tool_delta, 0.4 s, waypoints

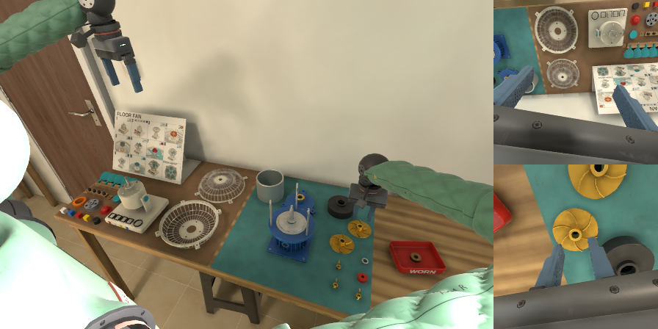R 339 722 641, 0 100 0, -93 0 38, 34. L -358 237 739, 0 100 0, -78 0 63, 110. Base. Camera 1571, -5 59 81, 100 8 0

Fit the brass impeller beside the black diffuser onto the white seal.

R500500545500500500500 L500500500 B500500500
